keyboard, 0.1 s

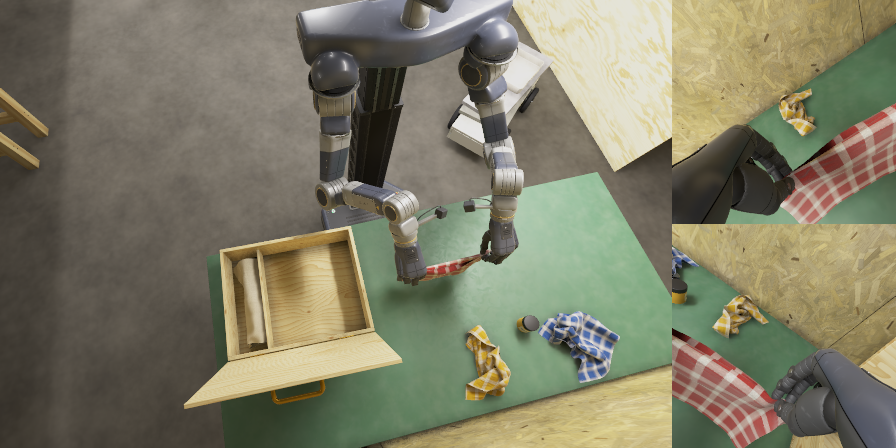R 217 1004 276, 9 100 0, 25 -2 -97, 0, tips 15 47 122, 23 57 126, 4 55 125, -12 50 122, -27 52 109. L 428 1006 331, -8 100 -3, -25 1 97, 0, tips 15 -44 122, 18 -59 125, 4 -57 125, -12 -52 122, -28 -54 109. Base. Camera 2060, 0 92 39, 100 0 0

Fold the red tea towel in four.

R> d4 f2 s7 L> d4 f2 s8
